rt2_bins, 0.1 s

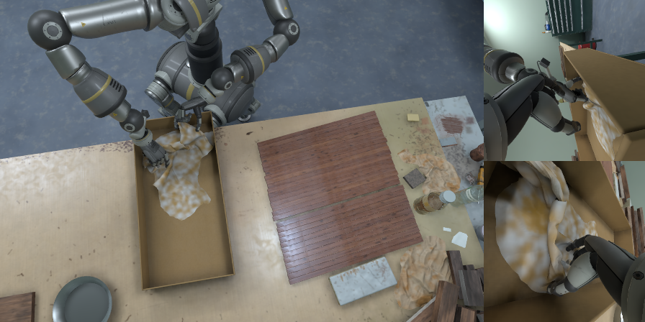R 240 -543 29, -18 -33 -93, 96 15 -24, 49, tips 13 1 105, 14 89 103, 5 37 63, -8 34 55, -18 33 50. L 290 -401 114, 37 -76 -54, 83 53 -17, 39, tips 13 -4 104, 13 -74 105, 5 -37 62, -8 -34 55, -18 -33 49. Camera 705 -681 1123, -18 27 -95, 81 58 1

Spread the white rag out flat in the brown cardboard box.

0 131 127 136 124 121 126 116 128 128 128 128 125 128 128 128 128 128 128 128 128 128 128 129 133 135 127 129 131 131 128 128 128 128 128 128 128 128 128 128 128 128 128 128 128
